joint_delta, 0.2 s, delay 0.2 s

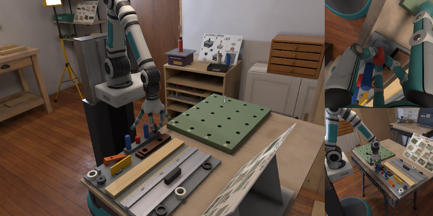R joints 11 8 137 0 35 10, 406 -64 923, 0 0 -100, 94 -35 0, 17, tips 0 -17 146, 97 -32 142, 10 13 146, -10 13 146, -97 -32 142. Torso joints 670. Base. Camera 1155 -700 1523, -65 60 -46, 70 72 -5

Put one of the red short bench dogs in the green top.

R501472494500534499485t500520488i503499498m489485489r511486490l497499498
